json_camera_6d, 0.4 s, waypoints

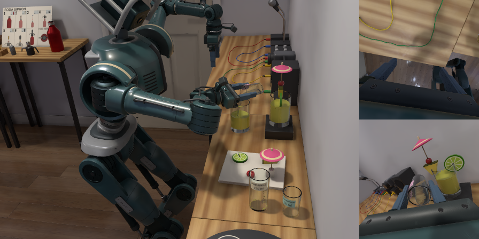R 263 -112 1350, 93 -19 30, 35 64 -68, 48. L 160 -270 1604, 8 87 49, -23 49 -84, 110. Base. Camera 742, -8 -87 -49
{"right": {"position": [0.263, -0.112, 1.350], "rotation": [0.062, -0.741, -0.669, 0.353, 0.643, -0.680], "gripper": 0.048}, "left": {"position": [0.160, -0.270, 1.604], "rotation": [0.969, 0.045, -0.245, -0.235, 0.492, -0.838], "gripper": 0.110}, "base": [0.000, 0.000, 0.000]}

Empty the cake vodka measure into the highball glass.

{"right": {"position": [0.261, -0.113, 1.347], "rotation": [-0.037, -0.718, -0.696, 0.378, 0.634, -0.674], "gripper": 0.039}, "left": {"position": [0.160, -0.270, 1.604], "rotation": [0.968, 0.045, -0.245, -0.235, 0.492, -0.838], "gripper": 0.110}, "base": [0.000, 0.000, 0.000]}
